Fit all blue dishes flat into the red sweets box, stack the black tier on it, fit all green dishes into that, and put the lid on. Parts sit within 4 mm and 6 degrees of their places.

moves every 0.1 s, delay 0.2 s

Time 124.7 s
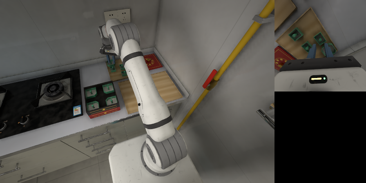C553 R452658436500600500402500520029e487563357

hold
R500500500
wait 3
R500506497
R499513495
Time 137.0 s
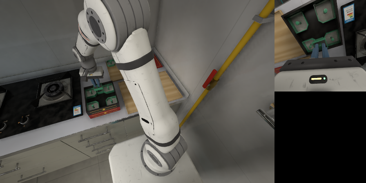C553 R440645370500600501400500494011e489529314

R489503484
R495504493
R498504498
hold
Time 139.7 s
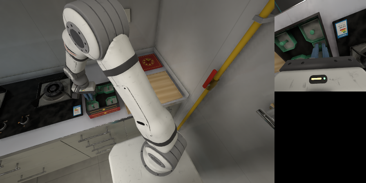C553 R429659355500600500400500494011e480533314

R500500500500500500500
hold
R500498500
R501490501
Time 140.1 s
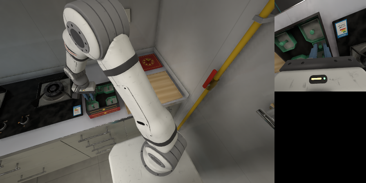C553 R429659355500600500400500494020e480533314

R503481505
R510481521500501500500
R518487540500502500500
R523495550500504500500
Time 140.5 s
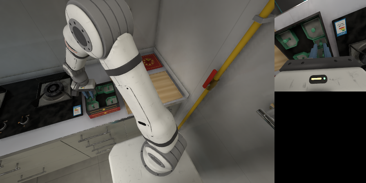C553 R430653357500600500400500494020e482531313

R524498551500505500508
R524499550500505500500
R524500551500505500500
R524500551501505500500
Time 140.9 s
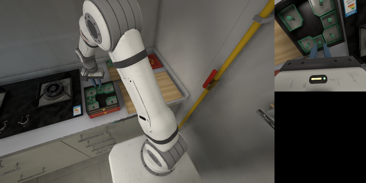C553 R440651378499600500400499500020e486533321

R524499550501504499500
R524499550501504499500
R524500551501505500500
R524500551500505500500
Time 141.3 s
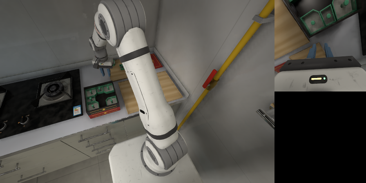C553 R449651397500600500400500506028e489538332

R523500550500505500500
R523500550501505500500
R523501550501505500500
R522505547501504500500
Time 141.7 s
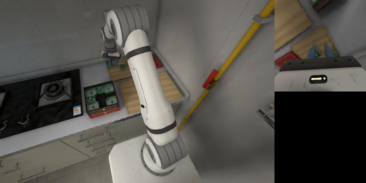C553 R459651418500600499401500513028e493546344

R519511542501503500500
R513515527
R506515513
R501510504
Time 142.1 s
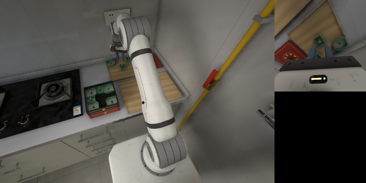C553 R468654438499600500402499519028e496558356

R500505501
R500502500500500500500
R500501499
hold
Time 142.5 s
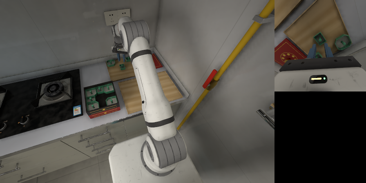C553 R470658442499600500402499520028e496562360

hold
hold
hold
R499506498
R499513497
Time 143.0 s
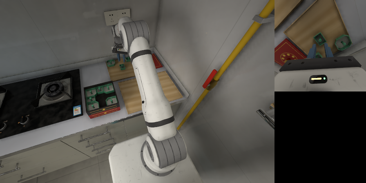C553 R470659442499600500402499520028e496563360

R499519497
R499521498
R499517499
R499510499
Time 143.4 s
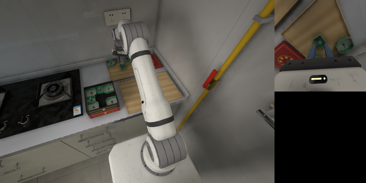C553 R470665441500600500402500520028e496564360

hold
R500501500
hold
R501500500500500500479
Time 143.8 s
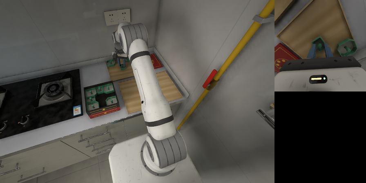C553 R469669440499600500402499520028e495566362

hold
hold
hold
hold
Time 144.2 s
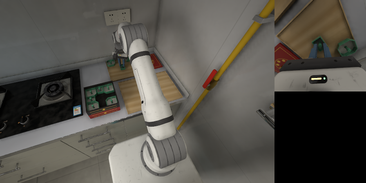C553 R469669441499600500402499520020e495566362

hold
R499494500500500500495
R500484499
R499470496
R499456491
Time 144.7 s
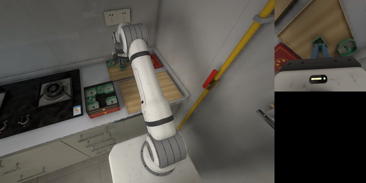C553 R469668441499600500402499520012e495566361

R496454481
R493461467
R491474456
R489487450
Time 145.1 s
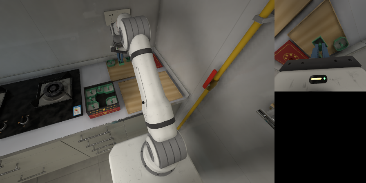C553 R468652437499600501402499520011e496556355

R489496447
R488499446
R488500446
R488500446
